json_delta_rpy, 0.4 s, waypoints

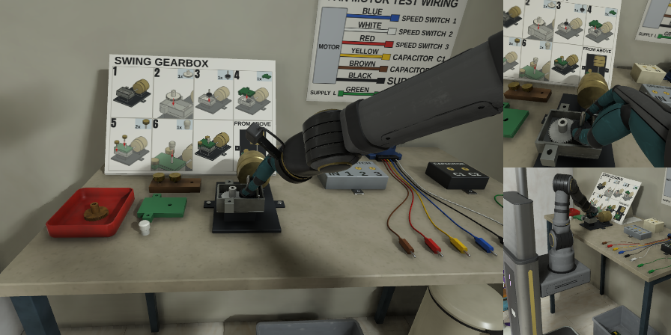R 430 283 921, 18 59 -79, 95 -30 -1, 8, tips 13 25 104, 13 53 105, 6 38 54. Base. Camera -33 319 1179, 90 -8 -42, -7 -100 4

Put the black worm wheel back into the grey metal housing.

{"arm": {"position": {"x": 0.0, "y": -0.1, "z": 0.6}, "grip": 0.54, "thumb": {"thumb_x": 0.0, "thumb_y": -26.4, "thumb_z": -0.1}, "index": {"index_x": -0.1, "index_y": 26.8, "index_z": 0.0}, "middle": {"middle_x": -0.2, "middle_y": -0.9, "middle_z": 8.5}}, "base": {"forward": 0.2, "left": 0.2, "turn_left": 0.0}}
